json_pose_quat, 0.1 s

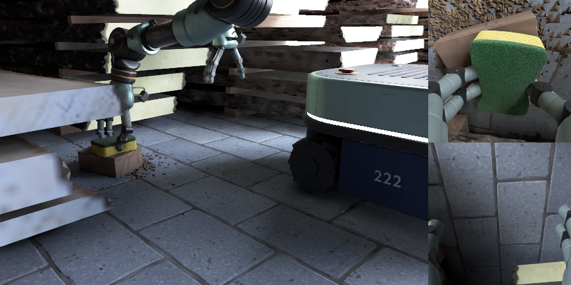R 621 7 194, 0 0 -100, 0 100 0, 126, tips 0 -75 146, 12 74 147, -12 74 147. L 581 433 77, 10 21 -97, -99 -3 -11, 44, tips 0 34 146, 12 -27 147, -12 -27 147. Camera -249 843 339, 71 -64 -29, -67 -74 0
{"right": {"position": [0.621, 0.007, 0.194], "rotation": [0.001, 0.000, -1.000, 0.001], "gripper": 0.126, "thumb": [0.000, -0.075, 0.146], "index": [0.012, 0.074, 0.147], "middle": [-0.012, 0.074, 0.147]}, "left": {"position": [0.581, 0.433, 0.077], "rotation": [0.112, -0.717, 0.687, 0.036], "gripper": 0.044, "thumb": [0.000, 0.034, 0.146], "index": [0.012, -0.027, 0.147], "middle": [-0.012, -0.027, 0.147]}}

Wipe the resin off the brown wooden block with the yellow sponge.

{"left": {"position": [0.579, 0.460, 0.076], "gripper": 0.029, "thumb": [0.000, 0.029, 0.145], "index": [0.012, -0.022, 0.146], "middle": [-0.012, -0.023, 0.146]}}
